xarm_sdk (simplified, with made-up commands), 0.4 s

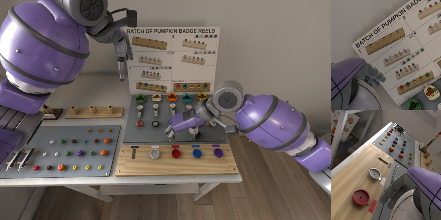R 410 -57 41, -1 0 -100, 1 100 0, 41, tips 15 19 125, 24 75 126, 6 75 125, -10 40 66. L 563 125 236, -1 0 -100, -100 0 1, 96, tips 15 12 123, 21 -106 124, 4 -106 125, -13 -107 122. Base. Head 0 50. Camera 177 0 477, 64 0 -77, 0 -100 0
right.set_servo_cartesian([410.3, -56.7, 41.2, -179.9, -0.6, 179.3])
right.set_gripper_position(363)
right.move_thumb(14.7, 18.6, 124.7)
right.move_index(24.1, 74.7, 125.6)
right.move_middle(5.9, 74.6, 125.5)
right.move_ring(-9.8, 40.2, 65.8)
left.set_servo_cartesian([563.3, 125.4, 235.6, 179.6, -0.2, -90.0])
left.set_gripper_position(850)
left.move_thumb(15.1, 12.0, 123.1)
left.move_index(21.1, -105.7, 124.2)
left.move_middle(4.0, -106.2, 125.3)
left.move_ring(-12.5, -106.9, 121.6)
base.move(0.0, 0.0, 0.0)
head.move(0.0, 50.0)

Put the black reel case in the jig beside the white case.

right.set_servo_cartesian([442.7, -121.1, 34.9, -179.9, -0.6, 178.8])
right.set_gripper_position(366)
right.move_thumb(14.8, 18.6, 124.7)
right.move_middle(5.9, 74.6, 125.4)
right.move_ring(-9.8, 40.2, 65.4)
base.move(0.0, -0.1, 0.0)
